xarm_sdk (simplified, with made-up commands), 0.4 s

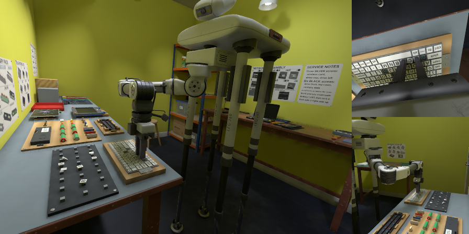R 575 106 28, 0 0 -100, 1 100 0, 24. Base. Camera 802 602 284, -59 -78 -21, -81 59 8
arm.set_servo_cartesian([574.7, 105.7, 28.0, 180.0, 0.1, 179.6])
arm.set_gripper_position(183)
base.move(0.0, 0.0, 0.0)

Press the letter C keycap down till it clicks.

arm.set_servo_cartesian([572.0, 105.3, 27.0, 180.0, 0.0, 179.7])
arm.set_gripper_position(91)
base.move(-0.2, -0.1, 0.0)
